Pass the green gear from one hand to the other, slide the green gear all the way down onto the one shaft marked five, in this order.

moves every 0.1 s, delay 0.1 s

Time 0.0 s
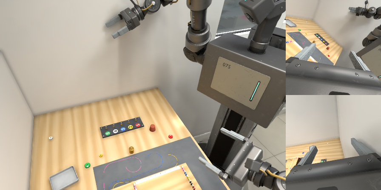C540 R461586465415542469464496593110e546529440 L553630345437520575566463565110e646655295

hold
B505500499
B519500495
B534500491
B543500489
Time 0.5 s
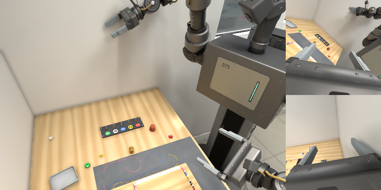C540 R459585464414541470465496594110e543529438 L550629343438519576567463564110e643655293

B541500489
B530500491
B515500495
hold
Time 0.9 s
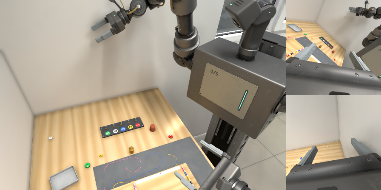C540 R445587456414543473468495595110e531529430 L533631333440519578569462562110e627655281

hold
hold
hold
hold
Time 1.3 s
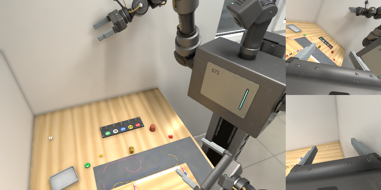C540 R447586457413542472468496595110e530529429 L535630335440520578569463562110e626655281

hold
hold
hold
hold
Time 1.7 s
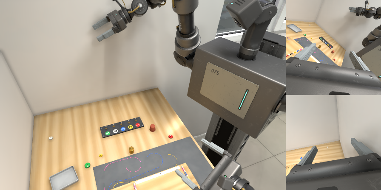C540 R447586457414542472468496595110e530529429 L535630335440520578569463562110e626655281

hold
L500500500500500500460
L501499500500500500460
L500500500500500500460
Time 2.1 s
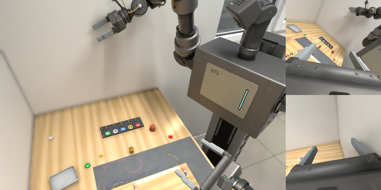C540 R447586457414542472468496595110e530529429 L535630334440519578569463562110e626655281

L500500500500500500460
L500500500500500500460
L500500500500500500465
hold
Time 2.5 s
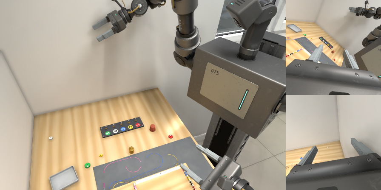C540 R447586457414542472468496595110e530529429 L535630334440519578569463562058e626655281

hold
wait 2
L498500501
L491500502501499500500
L477502503502498500500e485502503
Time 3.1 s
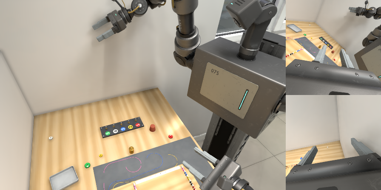C540 R447586457414542472468496595110e530529429 L534630334440519578569463562044e626655281

L459505506504496500500e474503506
L441511510504494500500e463504510
L427519516504492498500e453504515
L416528522502490496500e445501520
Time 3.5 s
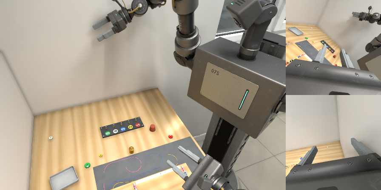C540 R447586457414542472468496595110e530529429 L520632337437516576566460564044e615656283

L410538529499488494500e440498525
L410548535494486493500e438495530
L413557539489485492500e438492535
L422562538484485492500e440488539
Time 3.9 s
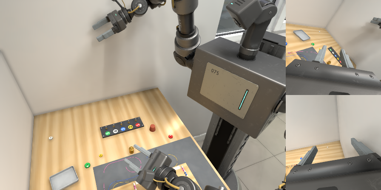C540 R447586457414542473468496595110e530529429 L484647348428521566553456572044e592655293

L432562534480485492500e445485541
L443557526477486494500e451484541
L454547518476487496500e459484539
L466536509478488498500e468486534
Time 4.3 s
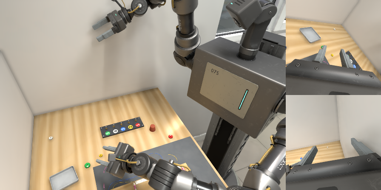C540 R447586457414542472468496595110e530529429 L456671361421543544534472590044e569649309

L475525504481490499500e476488529
L483516501485493500500e483491522
L490508500491496501500e490494513
L496503499496498501500
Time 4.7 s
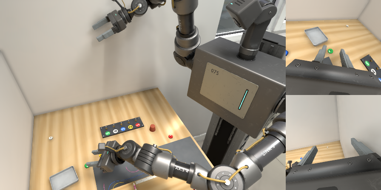C540 R447586457414542472468496595110e530529429 L445682364418553521522496597044e558644321

L499501499499499500500
hold
hold
hold
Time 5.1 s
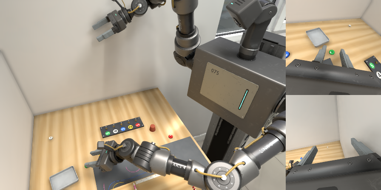C540 R447586457414542472468496595110e530529429 L443683364417553517520500598044e557643322

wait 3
L497507501500500500497
L493514502500500500496
L491519504
L491520504
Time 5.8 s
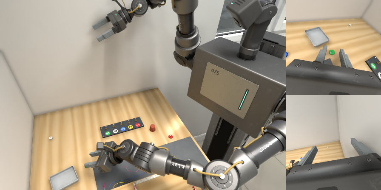C540 R447586457414542472468496595110e530529429 L442685364417553517520500598040e557644324

L492519503
L493516502
L495512501
L497508501500500500497
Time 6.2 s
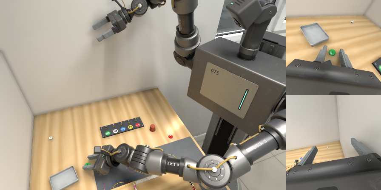C540 R447586457414542472468496595110e530529429 L438693365417553517520500598040e555647330

hold
hold
hold
L500500499
hold
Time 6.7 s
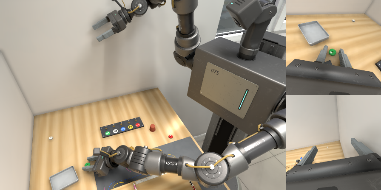C540 R447586457414542472468496595110e530529429 L438695366417553517520500598037e554647332

L500500500
hold
hold
L500500500500500500463
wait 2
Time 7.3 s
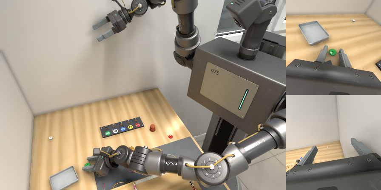C540 R447586457414542472468496595110e530529429 L438695366417553517520500598037e554647332

hold
hold
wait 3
R499508492500498499500e502500501 L501495500
R498517482501496497491e502499502 L501491500499500500500
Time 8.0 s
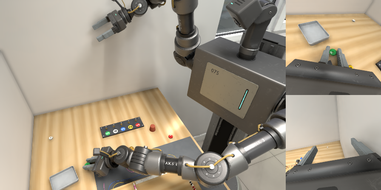C540 R447586457414542472468496595110e530529429 L438695366417553517520500598024e554647332

R497527472501493496500e501498504 L502486499497501501500
R497532465501491494471e492502500 L502484499494502501500
R497537461501489493500e482507496 L502483498489504502500
R497539459502487492468e479506499 L501481500485506503500
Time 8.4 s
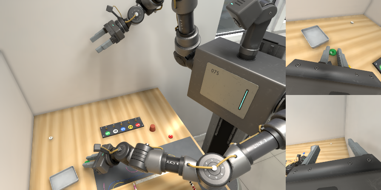C540 R446598445420548464458497591085e530529430 L438689365417553516522506597024e554645330

R497540458502485491500e476508501 L502482500483507503500
R498540458501484491473e472511499 L502482500482507503500
R499540458501483491500e470511503 L502484500482507502500
R498540457501483491488e469513502 L502485500483507502500
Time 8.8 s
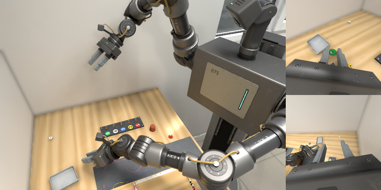C540 R445614428435558450440501580040e520532429 L439682365416553511530530590024e553638327

R498539458500483491500e468518496 L502485501483507502500
R498540458500483491500e465524491 L503484501482506502500
R498539459500484492500 L503484502482506501500
R499538459500484492500 L503483504483507501500
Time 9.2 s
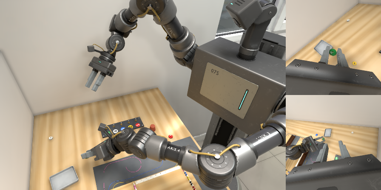C540 R444630411456565438423509564035e507540428 L440676366415552506537552577024e552630326

R499539459499486493500 L503484504484506501500
R499538459499487494500 L503485505486505501500
R499537458499490496500 L503488505489504501500
R500535459499493497500 L502491505492503500500
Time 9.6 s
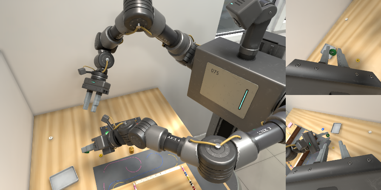C540 R443646394476568431414517547035e495552421 L441670367415552501542567561024e550622327

R502530463 L501494502
R503524468500499500500
R503517476e503513484
R502512483
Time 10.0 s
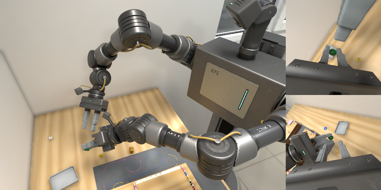C540 R444658380480568430412519543035e492564412 L442668368415552500543570557024e549619328

R501506492
hold
hold
hold
hold
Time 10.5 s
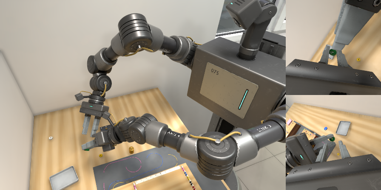C540 R444660377480568430412519543035e492566409 L442668368415552500543570557024e549619328

hold
R500502497
R500505493e502510490
R499509490e504516484
R499511488e503516486
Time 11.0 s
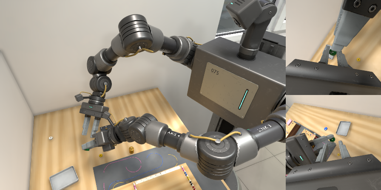C540 R444661375480568429412519543035e493567408 L442668368415552500543570557024e549619328

R498512487e501513490 L500500500
R498512488
R497511488500500500500
R498510488
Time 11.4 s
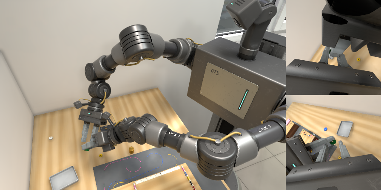C540 R443666370480568430412519543035e494573403 L442668368415552500543570557024e549619328

R499508490
R500506493
R500503496
hold
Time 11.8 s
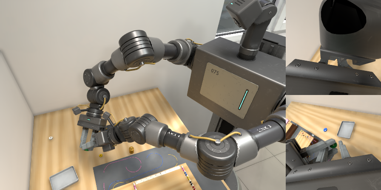C540 R443669366480568430412519543035e494576401 L442668368415552500543570557024e549619328

R500500500
R500500500500500500465
hold
hold
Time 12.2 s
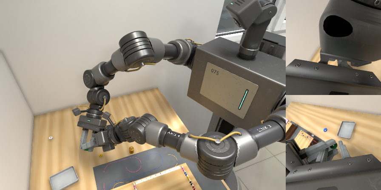C540 R442669366480568430412519543031e494577400 L442668368415552500543570557024e549619328

hold
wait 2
L501500500500500500510
hold
hold
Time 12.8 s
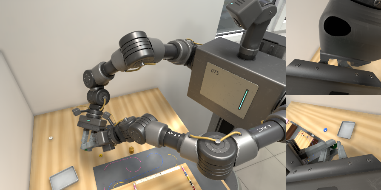C540 R442669366480568430412519543024e494577400 L442668368415552500543570557026e549619328

hold
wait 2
L508497498500500500505
L517493495500500500511
L526489491
